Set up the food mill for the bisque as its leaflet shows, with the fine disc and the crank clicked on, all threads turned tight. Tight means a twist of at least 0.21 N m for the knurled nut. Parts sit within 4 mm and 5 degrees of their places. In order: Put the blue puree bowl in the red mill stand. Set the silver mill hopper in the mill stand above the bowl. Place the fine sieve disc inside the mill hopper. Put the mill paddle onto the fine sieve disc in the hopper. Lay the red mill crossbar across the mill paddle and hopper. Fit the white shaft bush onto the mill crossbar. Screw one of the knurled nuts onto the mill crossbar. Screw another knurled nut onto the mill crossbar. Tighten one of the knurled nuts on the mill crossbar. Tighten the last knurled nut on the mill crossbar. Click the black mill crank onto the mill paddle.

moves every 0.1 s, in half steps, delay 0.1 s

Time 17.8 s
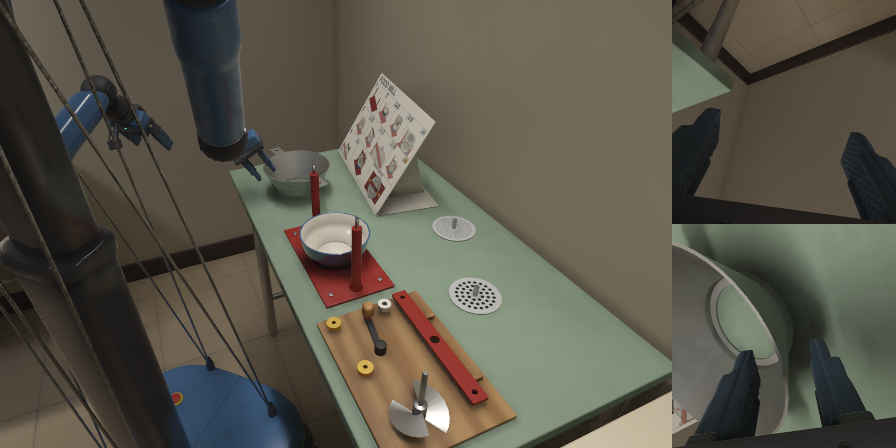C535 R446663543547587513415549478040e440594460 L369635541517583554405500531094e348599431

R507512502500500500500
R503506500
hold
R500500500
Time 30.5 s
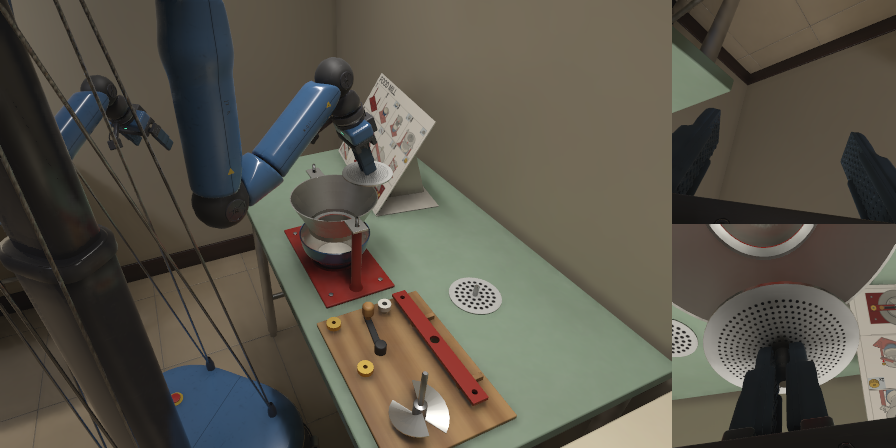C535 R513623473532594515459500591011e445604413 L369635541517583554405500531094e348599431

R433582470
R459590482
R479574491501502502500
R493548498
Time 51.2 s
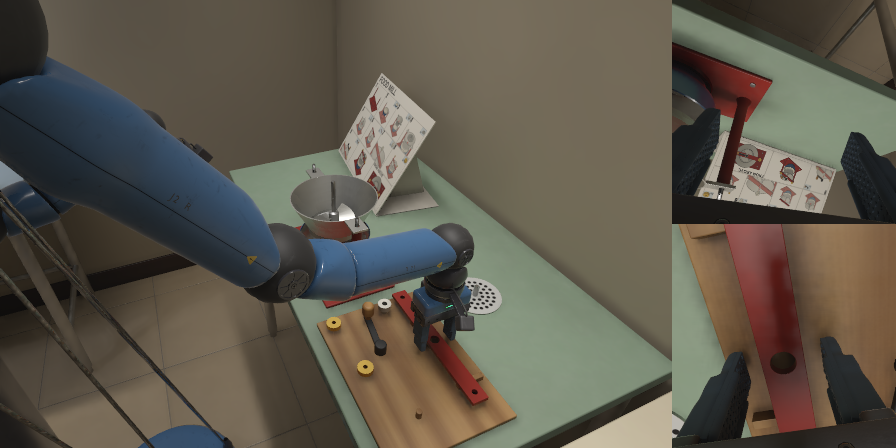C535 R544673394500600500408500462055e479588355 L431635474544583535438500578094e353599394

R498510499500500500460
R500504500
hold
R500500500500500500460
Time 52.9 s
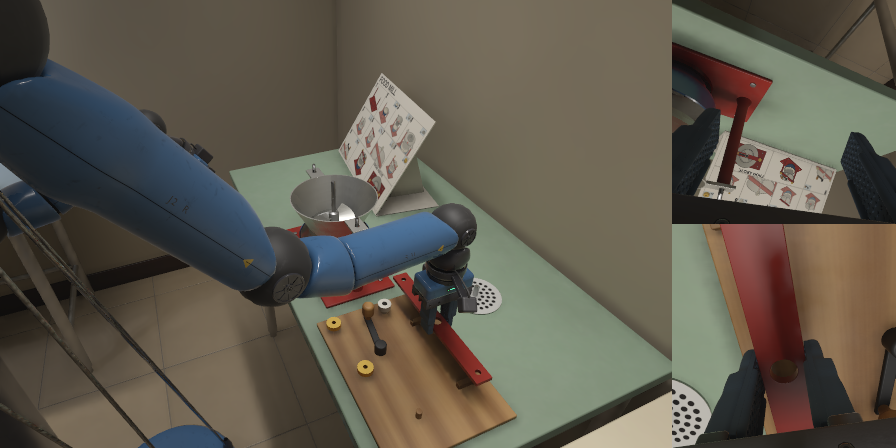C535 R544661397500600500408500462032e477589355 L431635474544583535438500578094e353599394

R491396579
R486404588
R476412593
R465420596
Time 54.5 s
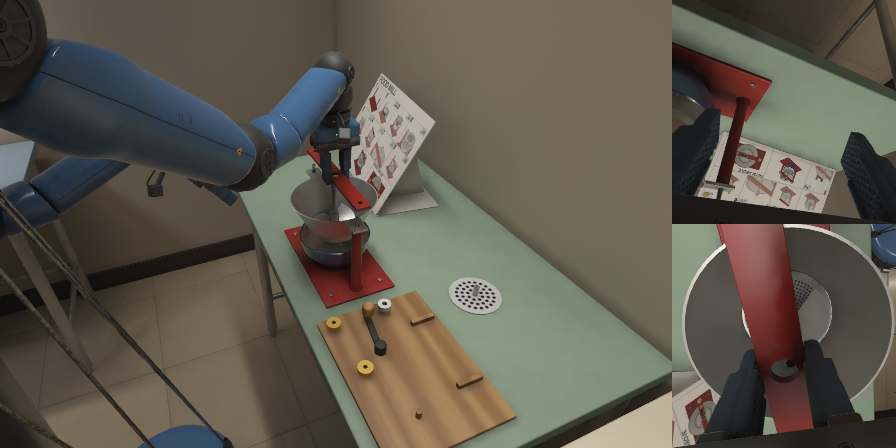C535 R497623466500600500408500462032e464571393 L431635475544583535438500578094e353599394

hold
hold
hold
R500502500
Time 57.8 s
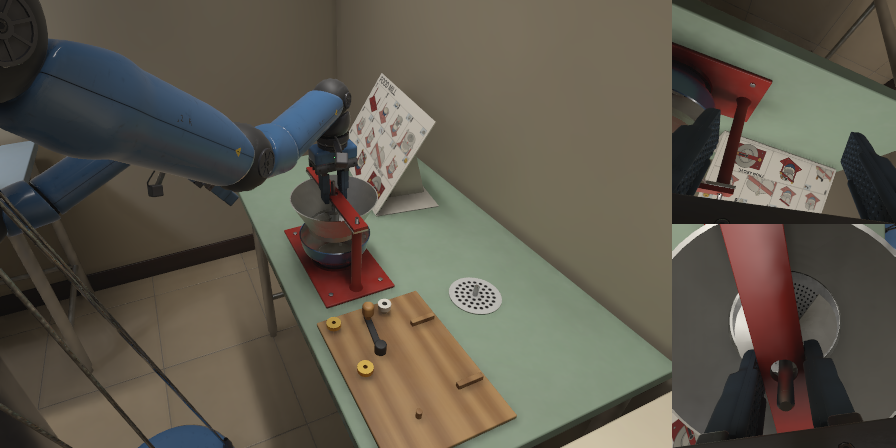C535 R496636466500600500408501462032e463571393 L431635474544583535438500578094e353599394

hold
hold
hold
R498492499
R498476499
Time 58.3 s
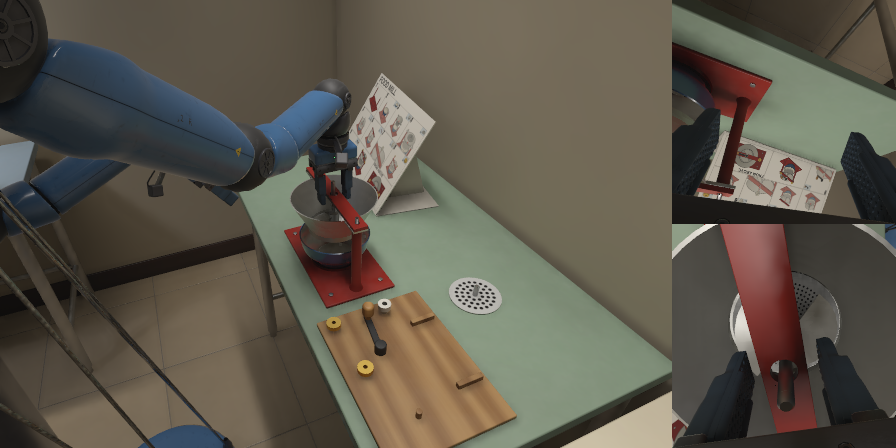C535 R496636466500600500408501462050e463571393 L431635474544583535438500578094e353599394

R500458500
R502438499500502500500
R507426492502508501500
R515426477502516499500
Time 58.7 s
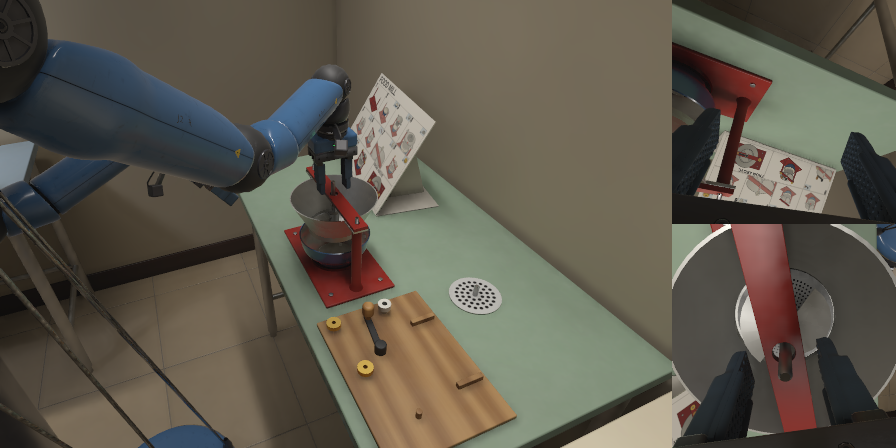C535 R496627466501600501407501462050e463572392 L431635474544583535438500578094e353599394

R527440458505528497500
R545466432512540495500
R560492411516550494500
R565516400516554496500
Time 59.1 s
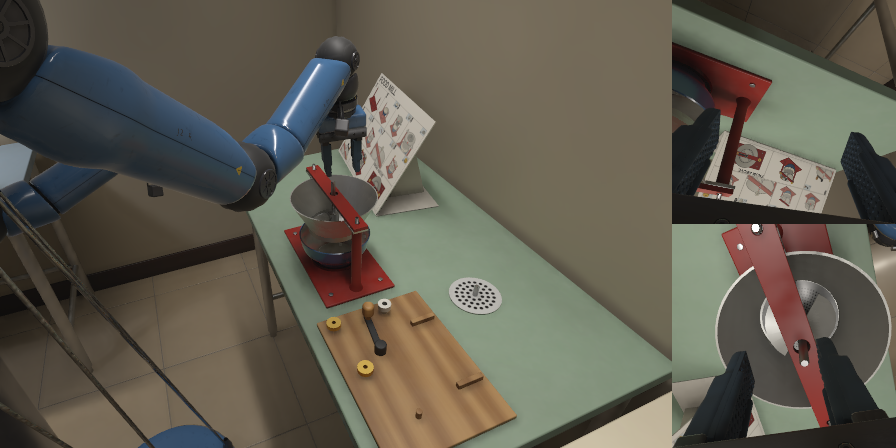C535 R502614457504600506402505482050e465578385 L431635475544583535438500578094e353599394

R566532398515556498500
R561544401514556502500
R555556406509556505500
R547572412502556509500
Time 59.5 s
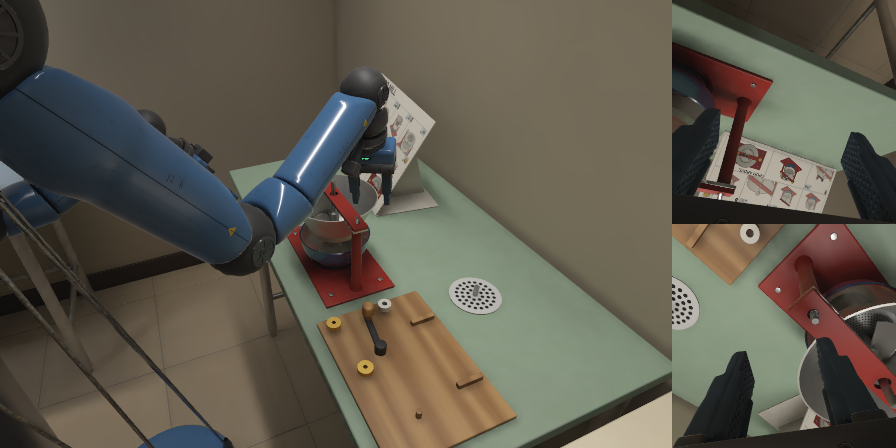C535 R517620434509598516403505526050e465590367 L431635474544583535438500578094e353599394

R535586423494556513500
R518604445490556514500
R503614470488554513500
R490610493488550513500
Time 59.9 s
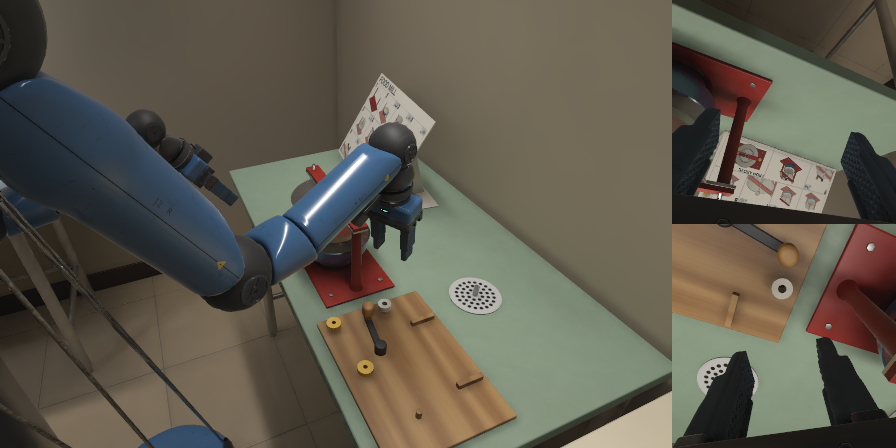C535 R524639418506599509423499564050e464594357 L431635474544583535438500578094e353599394

R484592506489544509500
R488568507493532504500
R494540505498520501500
R498516501
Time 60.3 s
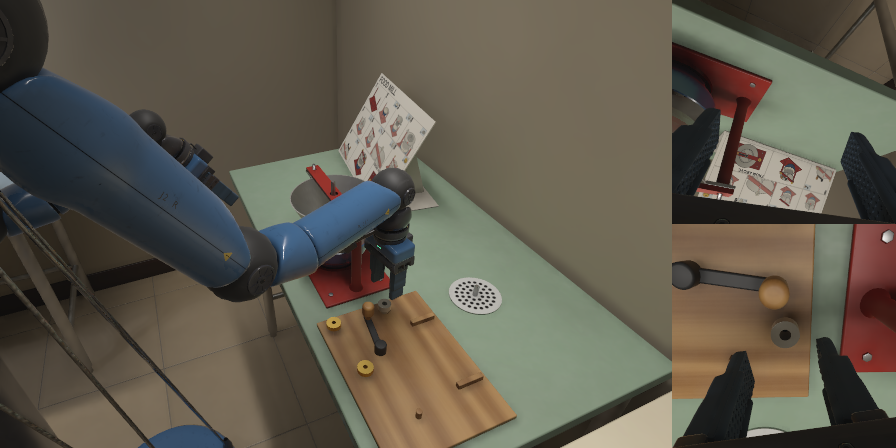C535 R522660418500600500449500586050e466592361 L431635475544583535438500578094e353599394

hold
hold
hold
hold
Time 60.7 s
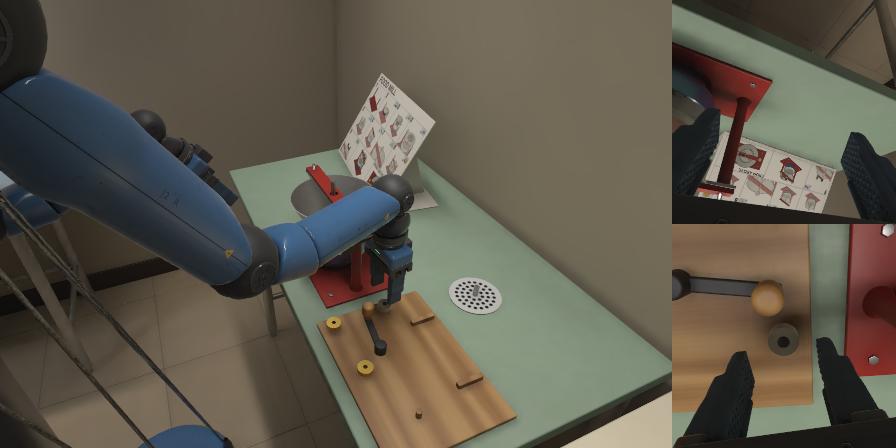C535 R522663418500600500452500588050e467592361 L431635474544583535438500578094e353599394

R500510500
R498520499
R498530499
R500538500
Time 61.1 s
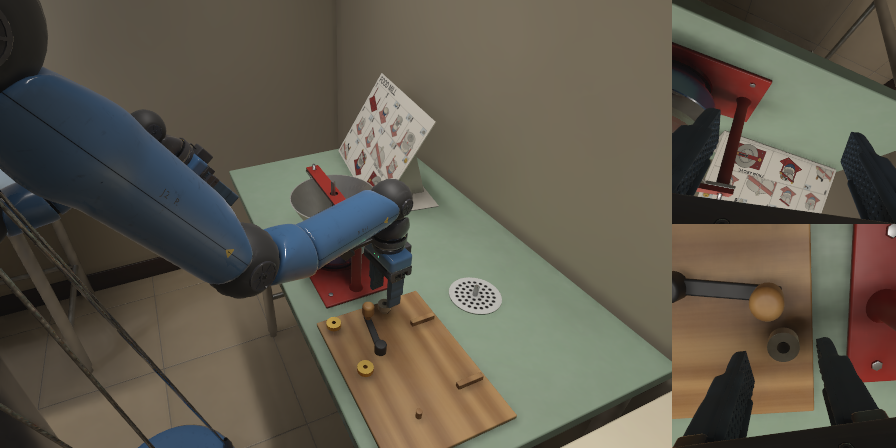C535 R522666418500600500452500588050e467592361 L431635474544583535438500578094e353599394

R500534500
R500524500500500500460
R500516500500500500460
R500510500500500500460
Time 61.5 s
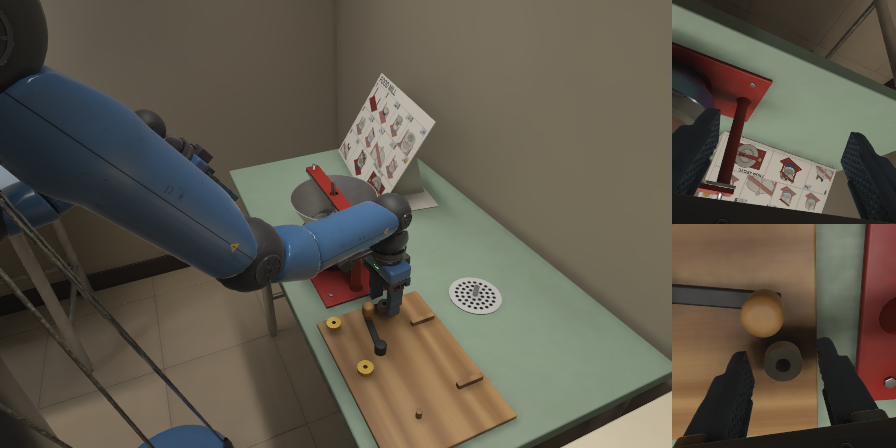C535 R522673418500600500452500588050e468591363 L431635474544583535438500578094e353599394

hold
R500500500500500500466
hold
hold
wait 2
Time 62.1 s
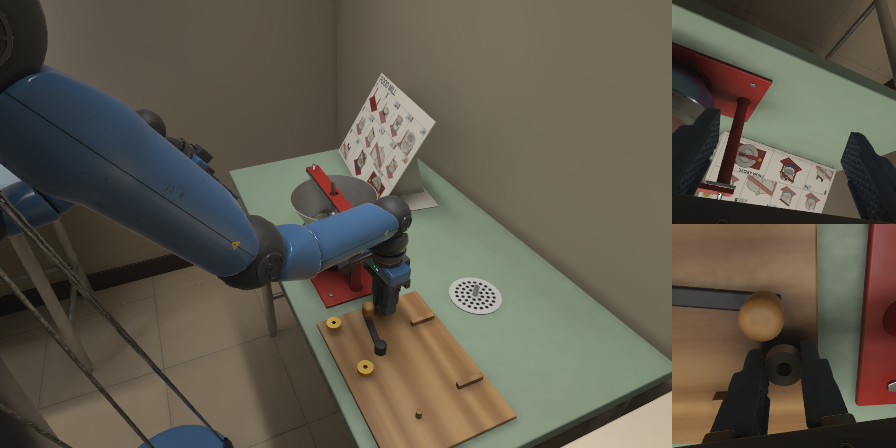C535 R522674418500600500452500588027e469590363 L431635474544583535438500578094e353599394

hold
hold
R499498498
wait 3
R500484500
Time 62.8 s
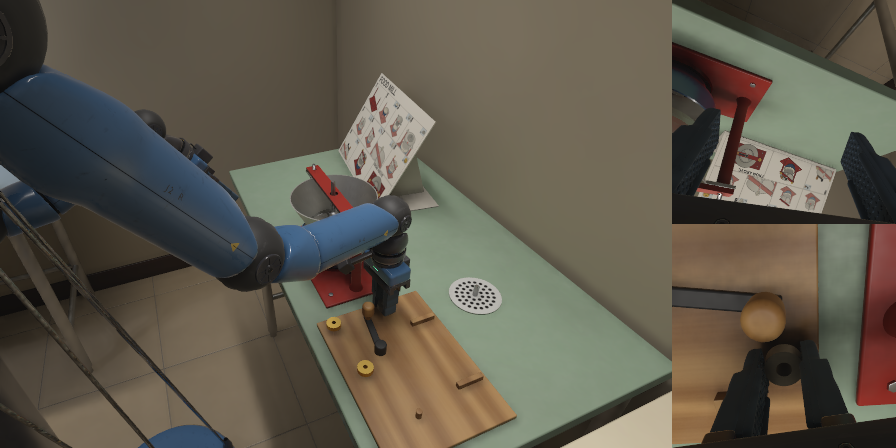C535 R522673417500600500452500588027e468591363 L431635474544583535438500578094e353599394

R503468497
R518452489500498500500
R531438486500494500500
R539416501501486498500
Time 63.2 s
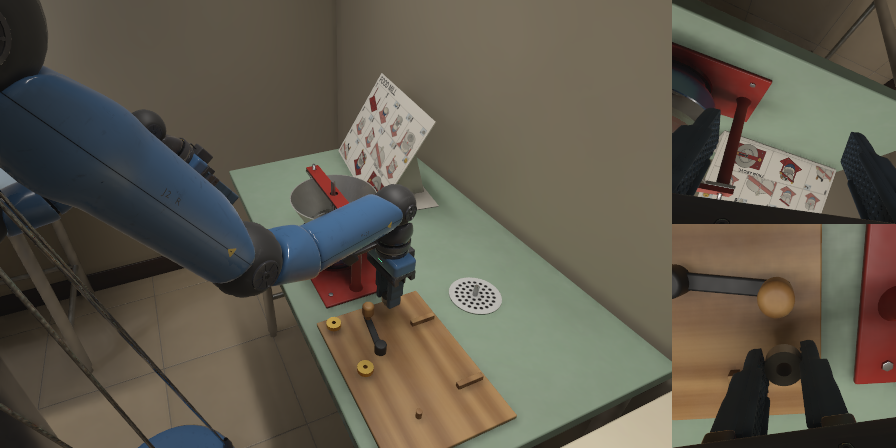C535 R524665416500600500451500587027e468592361 L431635474544583535438500578094e353599394

R537400523501480498500
R519398549501476498500
R498402570502472499500
R475412582501472498500
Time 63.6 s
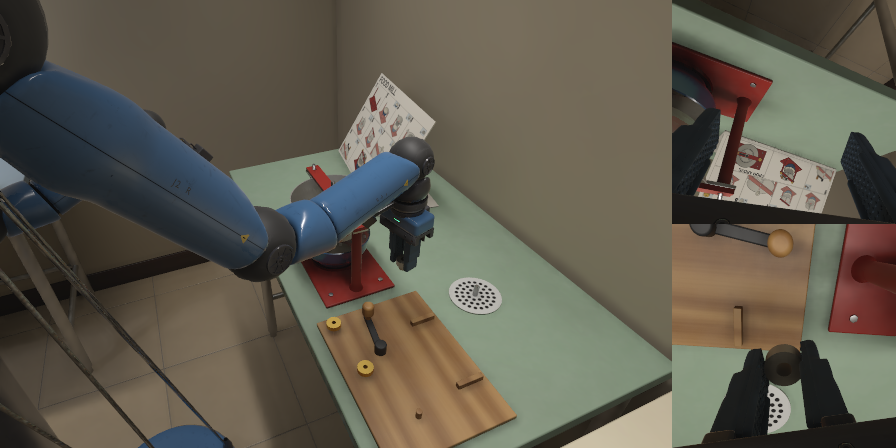C535 R530644423502600502437500578027e472588365 L431635474544583535438500578094e353599394

R460422586501472498500
R447432588500472500500
R436440588499474502500
R427450585498472501500
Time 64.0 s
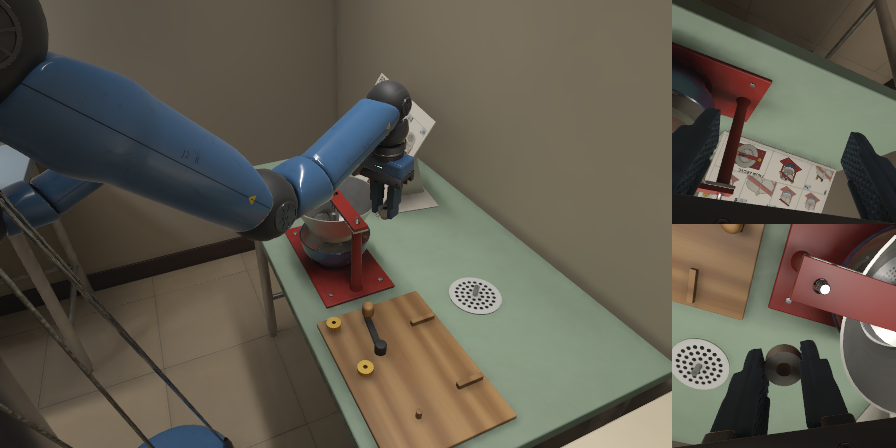C535 R520627443502600502422500562027e472581377 L431635474544583535437500578094e353599394

R421458583498472501500
R419468576498474501500
R422480565498478501500
R441494545499484502500
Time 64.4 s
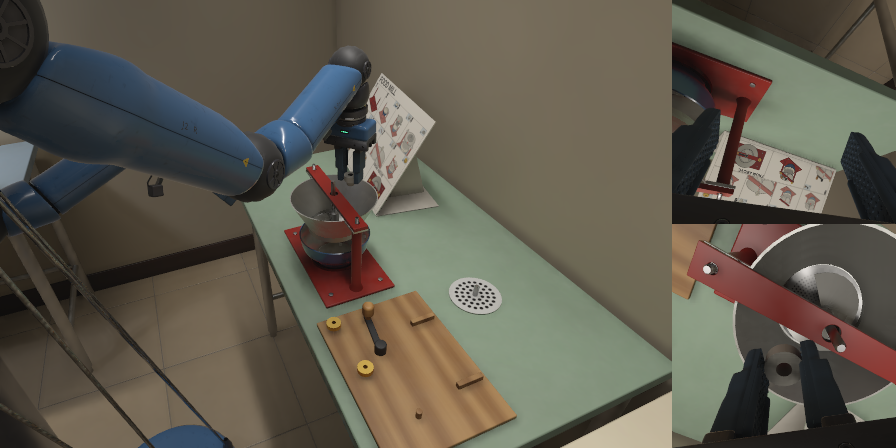C535 R503619460501600500411501545027e467573389 L431635474544583535437500578094e353599394

R463506527501490502500
R484508512502494501500
R498502501500498500500
hold
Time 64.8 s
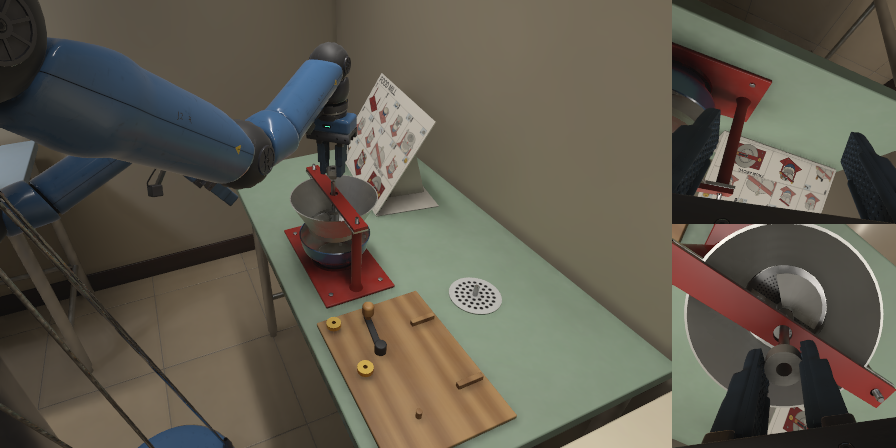C535 R496619466500600500408500538027e464571393 L431635474544583535438500578094e353599394

hold
R500500500
R498504499
R498508499
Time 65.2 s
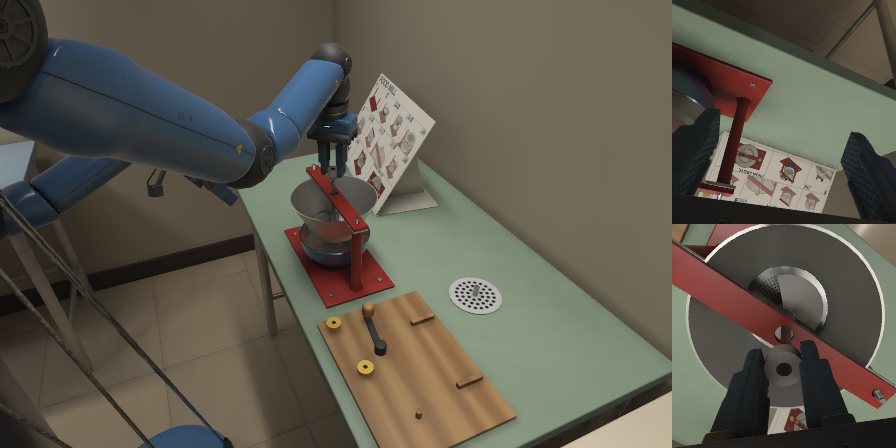C535 R496619466500600500408500538027e464570393 L431635474544583535438500578094e353599394

R498510499
R498510499
R500510500
R500510500
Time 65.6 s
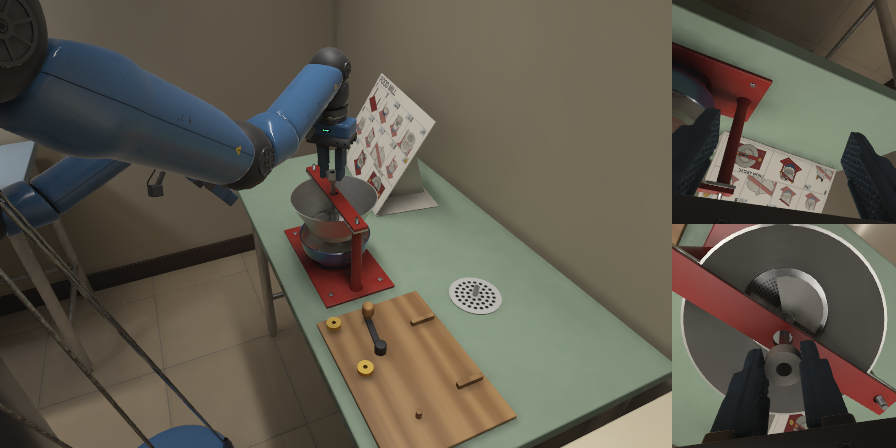C535 R496622466500600499408500538027e463571393 L431635474544583535438500578094e353599394

R500510500
R501510498
R501510498
R502510501
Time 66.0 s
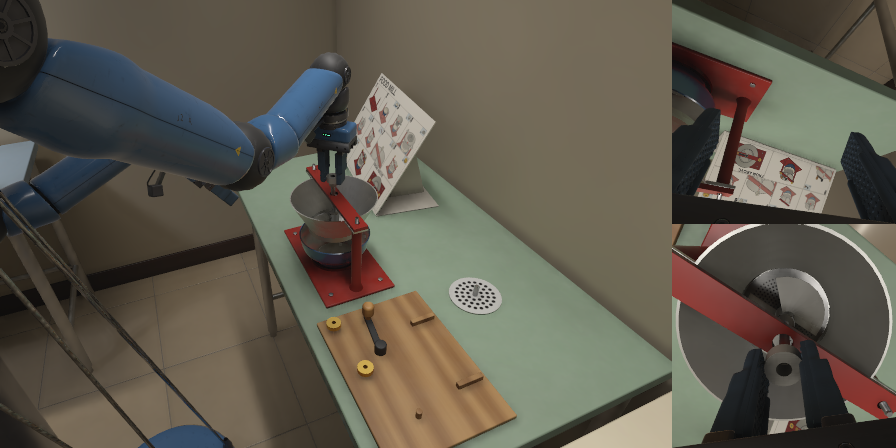C535 R496624466500600500408500538027e463571393 L431635474544583535438500578094e353599394

R502510501
R502510499
R501510498
R500510500
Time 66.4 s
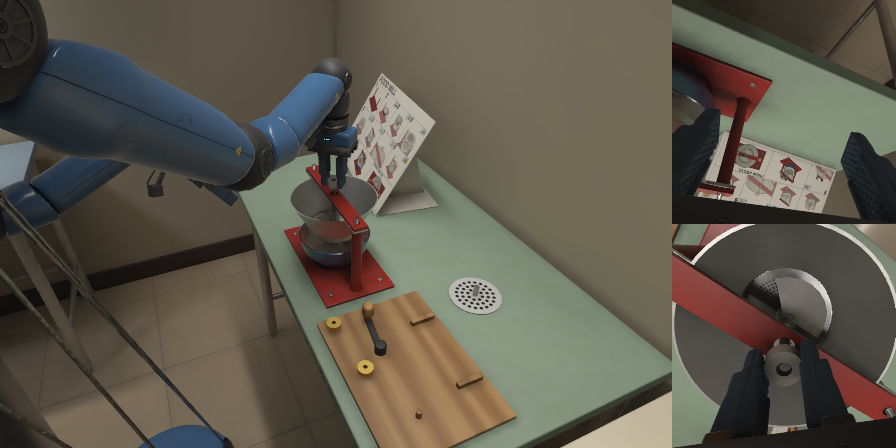C535 R496627466500600500408500538027e463571393 L431635474544583535438500578094e353599394

R500510500
R500508500
R500510500
R500510500
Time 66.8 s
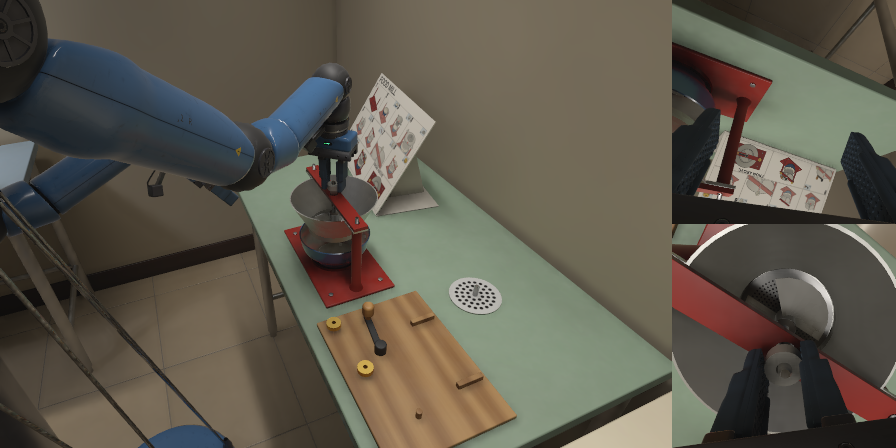C535 R496629466500600500408500538027e463571393 L431635474544583535438500578094e353599394

R500510500
R500510500
R501510498
R500508500
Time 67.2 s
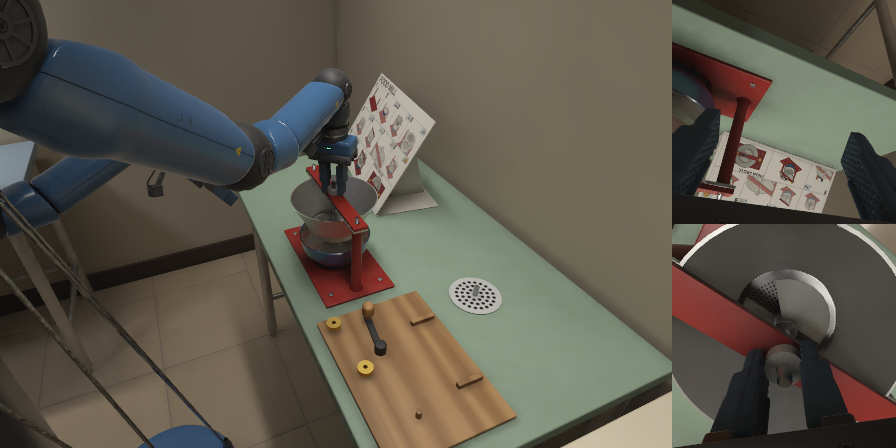C535 R496631466500600499408500538027e463571393 L431635474544583535438500578094e353599394

R500506500
hold
hold
R500502500500500500519
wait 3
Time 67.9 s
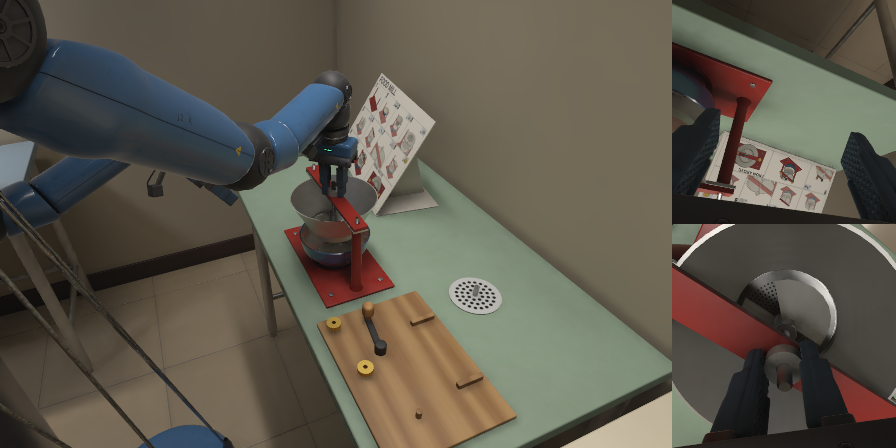C535 R496632466500600500408500538027e464571393 L431635474544583535438500578094e353599394

hold
hold
hold
hold
R498490499
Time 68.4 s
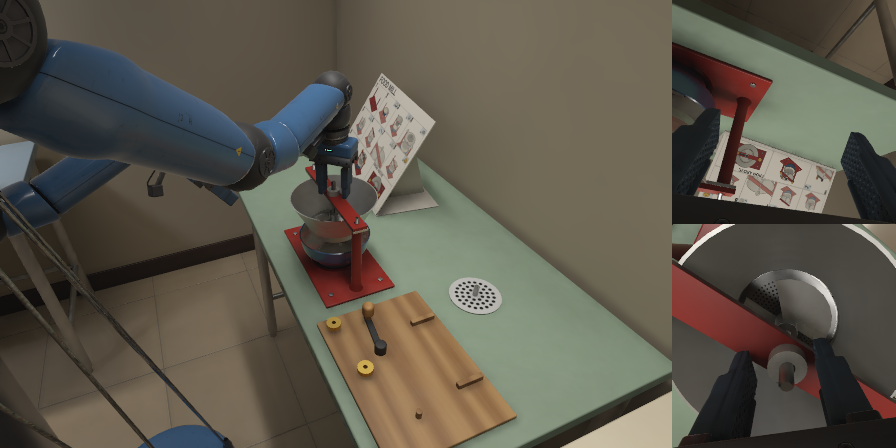C535 R496632466500600500408500539045e464571393 L431635474544583535438500578094e353599394

R498474499
R501456498
R504446493
R515450471502502501500 L506500493500500500460
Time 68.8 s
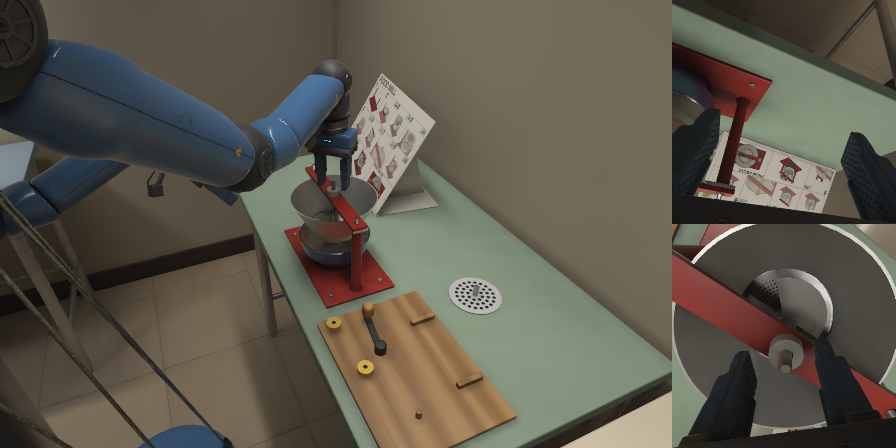C535 R496625465500600500408500538046e463572393 L431635475544583535438500578094e353599394

R528460440504504499500 L517504484500498500460
R539474411507508498500 L535512467497494503460
R548486393512514495500 L553522447494488507500
R555498387515516492500 L566532434491482510500
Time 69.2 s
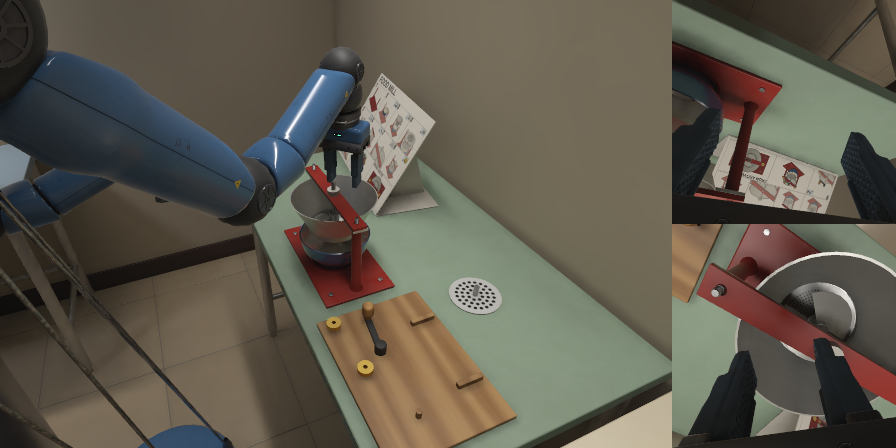C535 R503617451502600505410499543046e464580383 L437637469541584535435500576088e351599398

R555506385513518491500 L570540425486474512471
R557514385513518491500 L573544422483468514500
R556522387515518490500 L574544420481466513500
R556526387515518490500 L575540416480466513500
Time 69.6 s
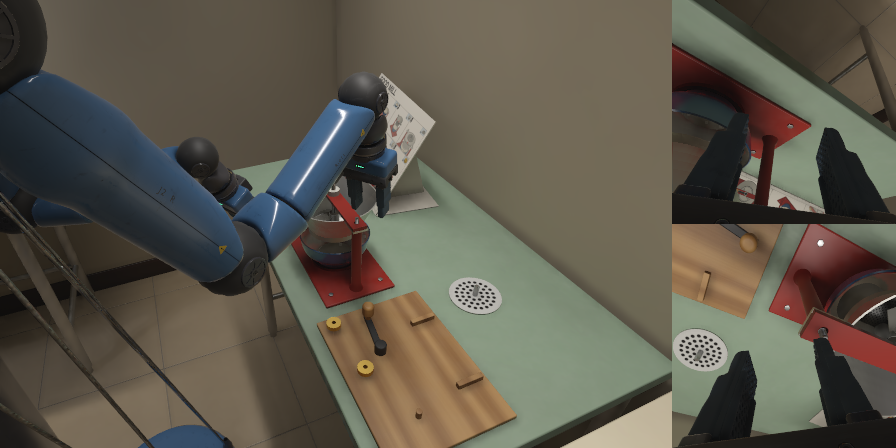C535 R514618428509599514415500553046e463593363 L451645455527590534422500563054e358603413

R556530389514518489500 L576536414478466512500
R557536392512520489500 L576534414478466510500
R559538394512518487500 L578532415477468508500
R560540397512518487500 L579530415475468507500
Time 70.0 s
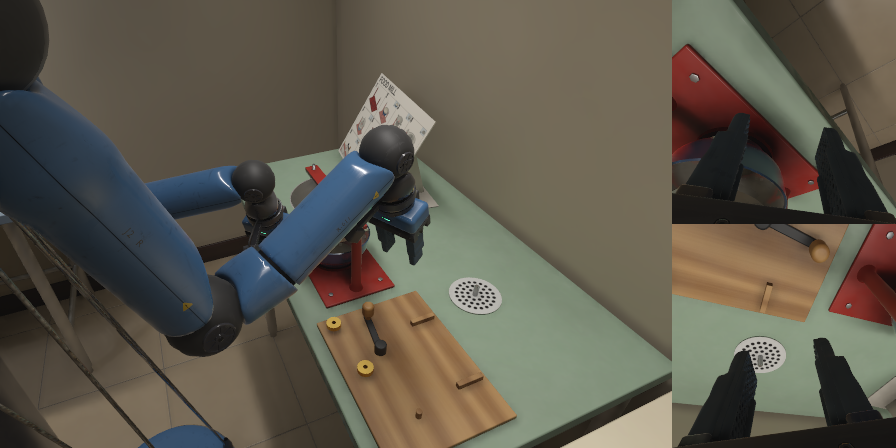C535 R528626401520595524425499566046e457600345 L470655434509597524407499538052e382604417

R562542397512518487500 L579528415475466505500
R566540398513518485500 L578528419478468504500
R568534399513518485500 L574526426479470502500
R569526402510518486500 L559522440481476501500
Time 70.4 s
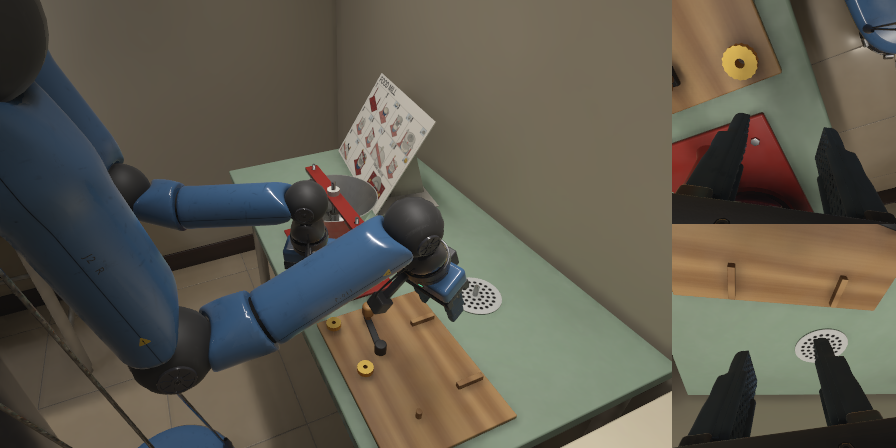C535 R542635378534589530434499575046e450603335 L487661415500600509401499514052e405598415

R568520405508518486500 L541518460486484498500
R556512423508514488500 L523512480492490498500
R539506447505510491500 L508504494496496499500
R522502469502506494500 L500500500
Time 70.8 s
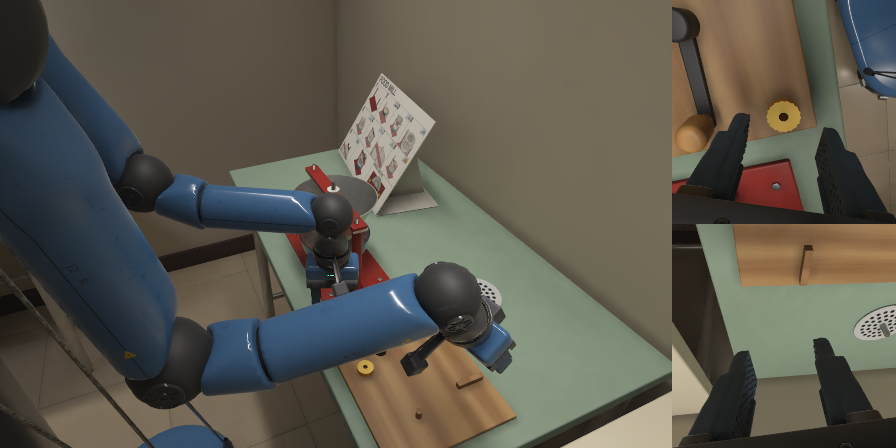C535 R556639359545583532443499582046e450603331 L495665407499600501400499502052e416593413

hold
hold
hold
hold
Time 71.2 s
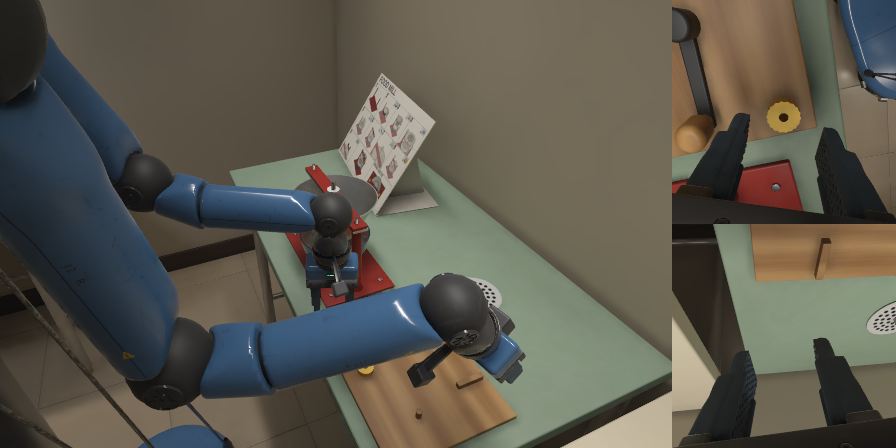C535 R558639356547582532445500583046e451603330 L495665407500600500400500502052e416593413

L500510500
L501520498
L501532498
L501538498
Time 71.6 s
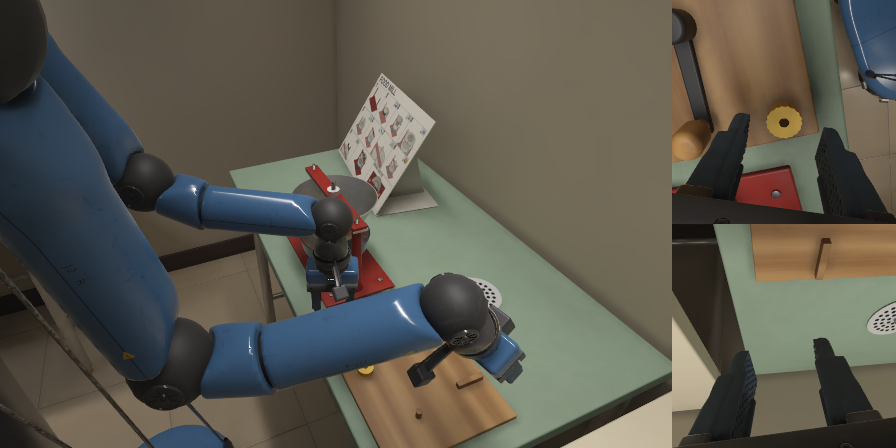C535 R558639356547582531445500583046e451603330 L495668407500600500400500502052e417593413

L500534500
L500524500501500498460
L500516500501500498460
L500510500498500499460
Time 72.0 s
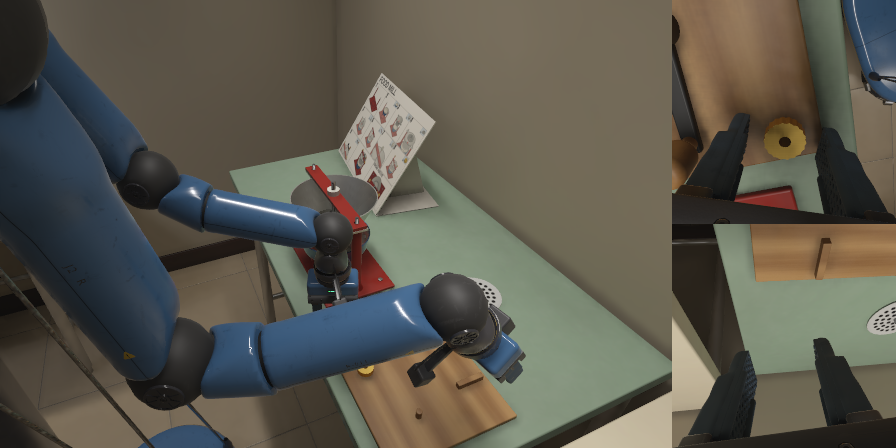C535 R558639356547582531445500583046e451603330 L495675407500600500400500502052e419592413

L500504500
L500500500500500500460
L500500500500500500467
hold
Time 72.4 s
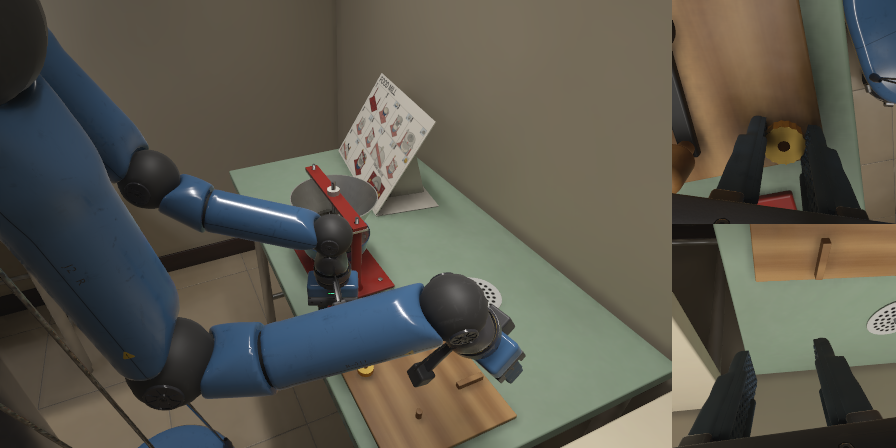C535 R558639356547582531445500583046e451603330 L495676407500600500400500502029e420591413

hold
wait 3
L500482500
L498460501
L489432509501492498500
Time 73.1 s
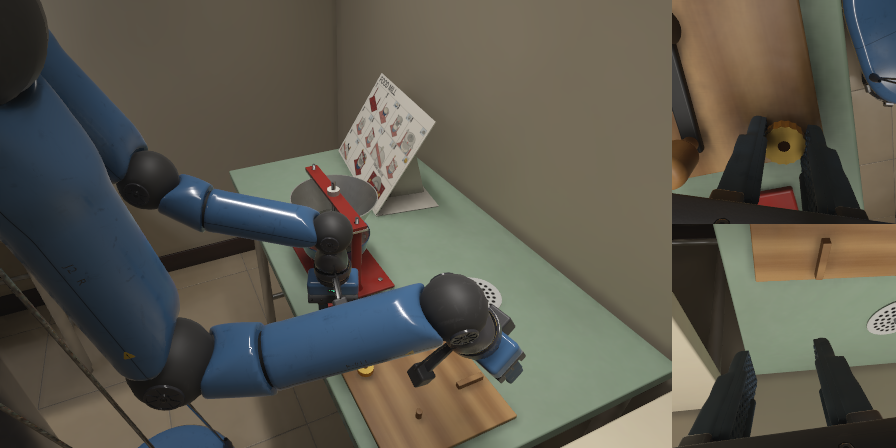C535 R558639356547582531445500583046e451603330 L495673407500600499400500502028e419592413

L479410521501484496500
L470404537503472488500
R500498500 L466404552503462482500
L467406568503456476500
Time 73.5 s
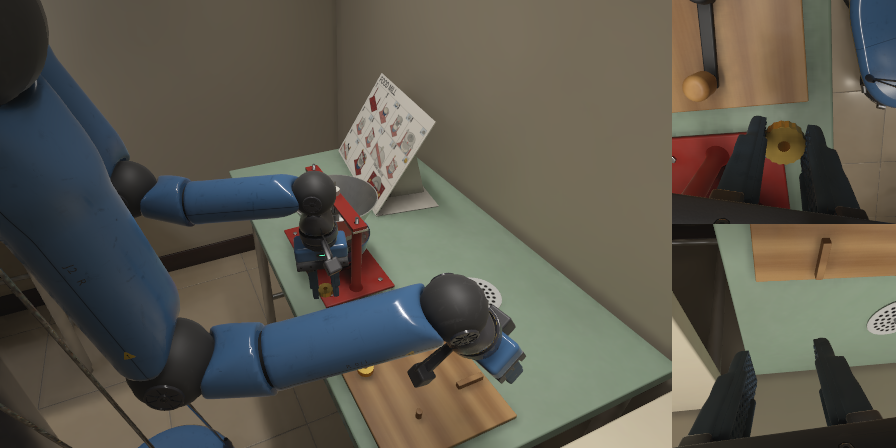C535 R558639356547582532445500583046e451603330 L490654413507600501401508486028e408597415

L475406578502452473500
L484410589497450474500
L494416598494450477500
L504428607492450485500
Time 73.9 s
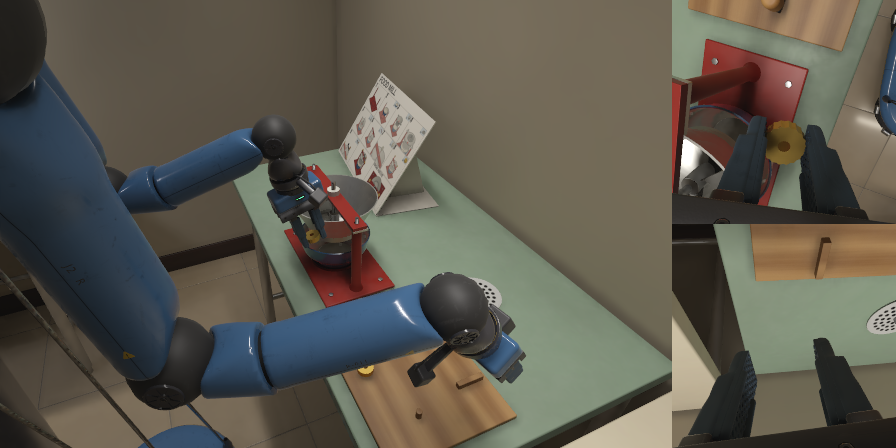C535 R558639356547582532445500583046e451603330 L485634431526596506416525452028e395601419

L508438615490450493500
R500500500 L508454621487450502500
L505470625484450512500
L500482625484450518500
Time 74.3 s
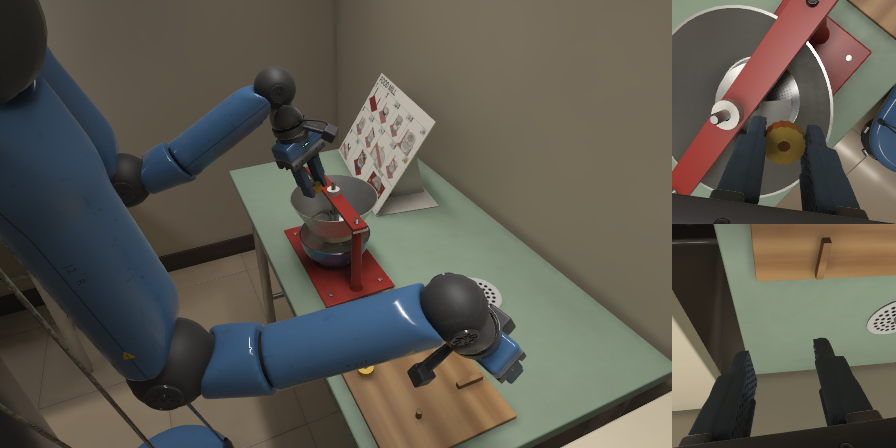C535 R558639356547582532445500583046e451603330 L487622457525597507441521422028e402599426

L494492625485450523500
L490504618489454524500
L486512609491456522500
L486514583495466515500
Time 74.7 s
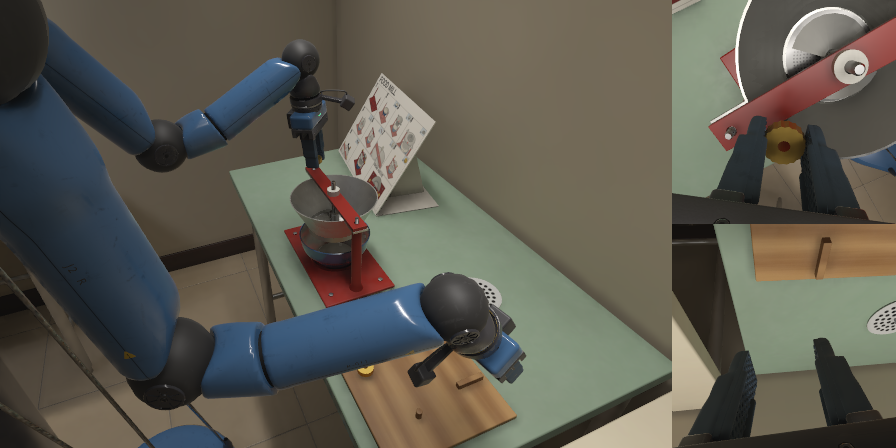C535 R558639356547582531445500583046e451603330 L485621484506600502472503404028e416590442

L490514553498478506500
L495510525499488502500
hold
hold
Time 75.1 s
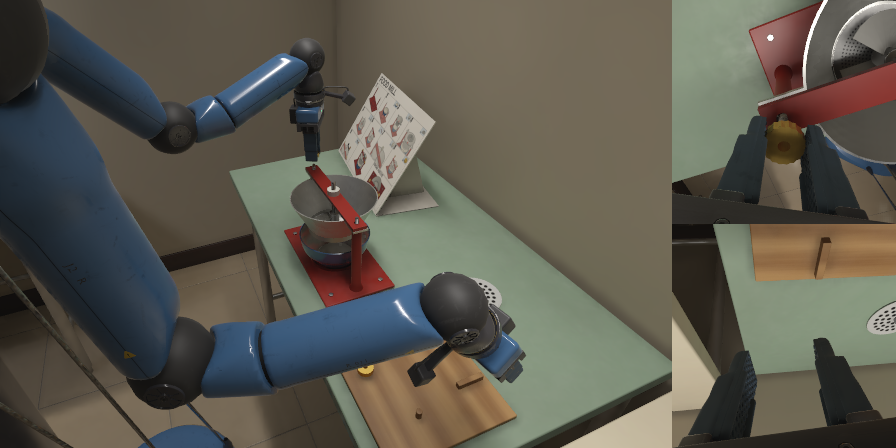C535 R558639356547582531445500583046e451603330 L483624495501600500487500401028e420584450

hold
hold
hold
L500502500
L500506500
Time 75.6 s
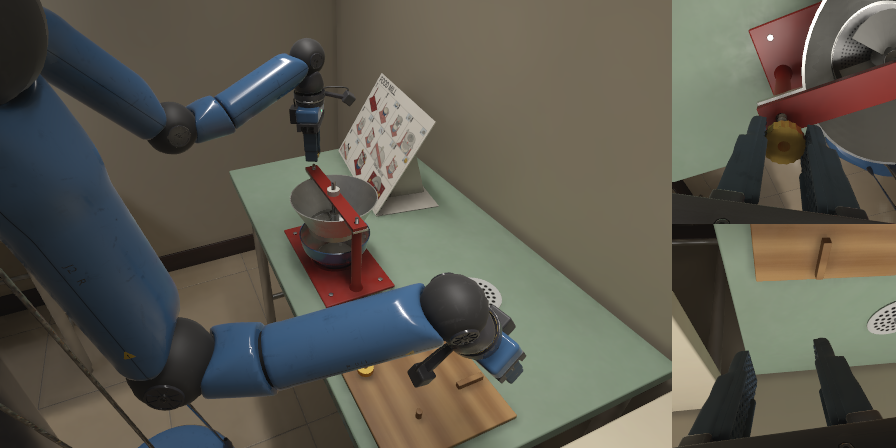C535 R558639356547582531445500583046e451603330 L484624494501600500487500401028e420584450

L500508500
L500508500
L500510500
L499510502
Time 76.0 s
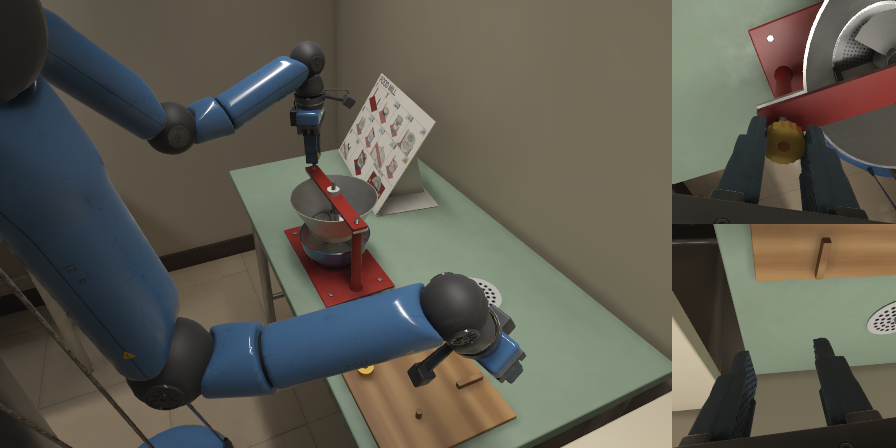C535 R558639356547582531445500583046e451603330 L484626494501600500487500401028e419584449

L499510502
L500510500
L498510499
L498508499
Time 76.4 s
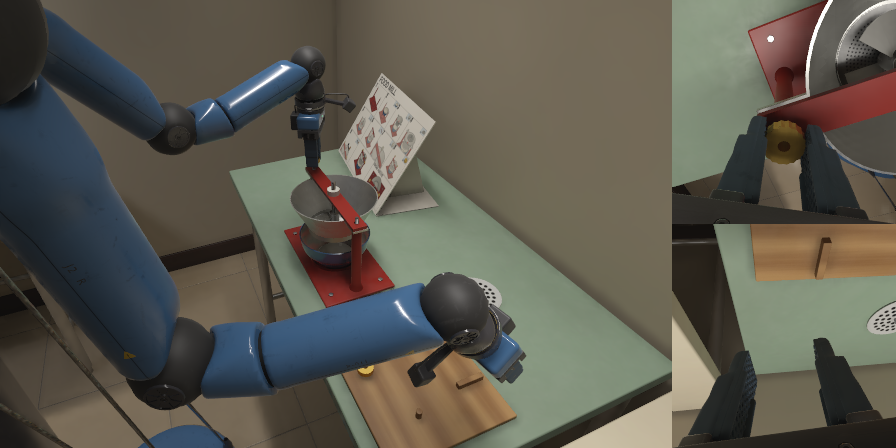C535 R558639356547582531445500583046e451603330 L484628495501600500487500401028e419585449

L500508500
L500510500
L500508500
L500504500
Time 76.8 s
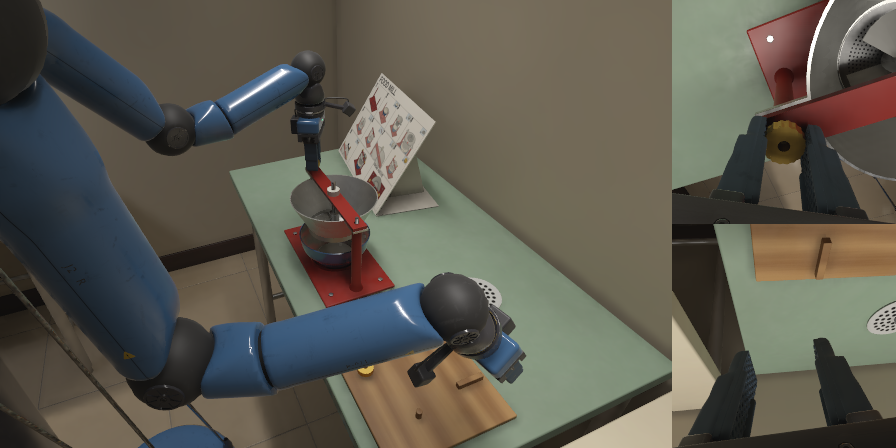C535 R558639356547582531445500583046e451603330 L484630495501600500487500401028e419585449

hold
hold
R487504509499498502506
R469510520497492503500
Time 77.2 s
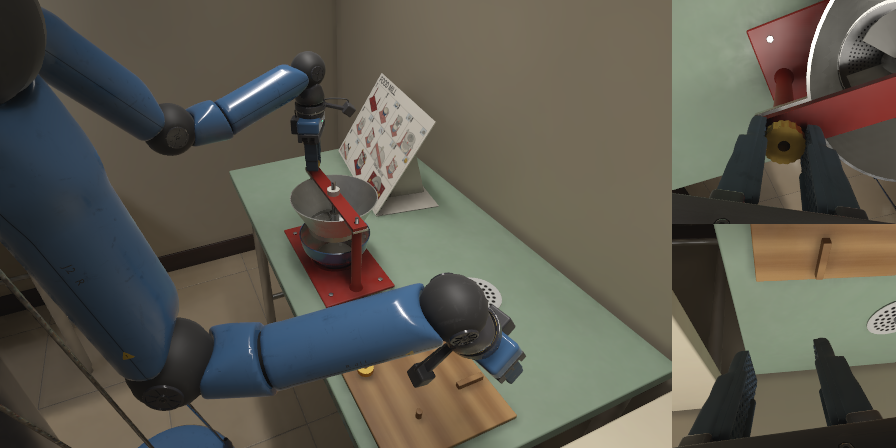C535 R558639356547582531445500583046e451603330 L484630495501600500487500401028e419585449

R447520530493476508500
R433530536487460515500
R427536543480448519500
R421540548475440520500
